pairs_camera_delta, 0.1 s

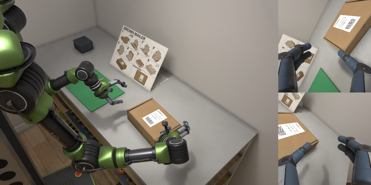R 175 160 1082, 41 -32 85, 83 -26 -50, 66, tips 0 -42 146, 12 41 146, -12 40 146. L -90 5 1224, 78 16 60, -19 98 -1, 66, tips 0 42 145, 12 -40 146, -12 -41 147. Base. Camera 1839, 0 -73 -68

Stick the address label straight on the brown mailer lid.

R: position x=+2 y=+6 z=-9 rotation rx=+0.8 ry=+1.0 rz=+2.9 grip=+1 thumb thumb_x=+0 thumb_y=-1 thumb_z=+0 index index_x=+0 index_y=+0 index_z=+0 middle middle_x=+0 middle_y=+0 middle_z=+0 | L: position x=-8 y=-7 z=+0 rotation rx=-0.7 ry=+0.4 rz=-2.1 grip=+1 thumb thumb_x=+0 thumb_y=+0 thumb_z=+0 index index_x=+0 index_y=+0 index_z=+0 middle middle_x=+0 middle_y=-1 middle_z=+0 | base forward=+0 left=+0 turn_left=+0.0
